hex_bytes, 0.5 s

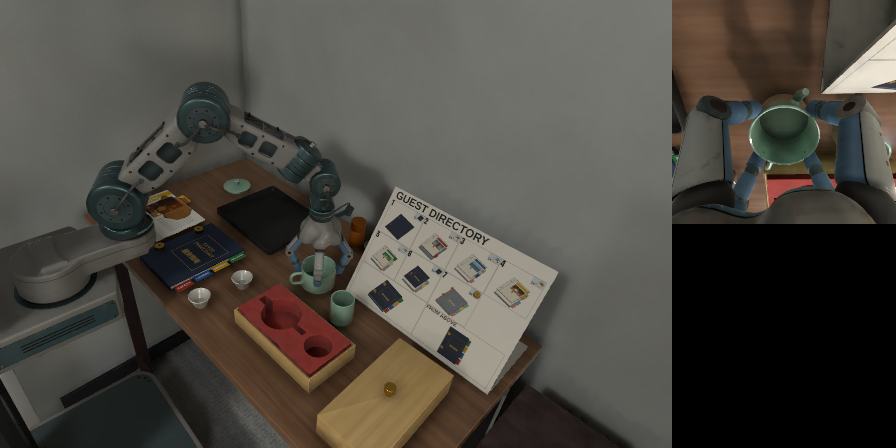R 11 802 917, 0 100 0, -1 0 -100, 83, tips 0 -51 157, 51 0 157, 0 51 157, -51 0 157. Base. Camera 1651, 4 59 81, 100 -7 0

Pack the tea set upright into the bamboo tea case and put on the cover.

7A28B959E7FF805A8093680080080080F80080580080F8057F0800803800800800
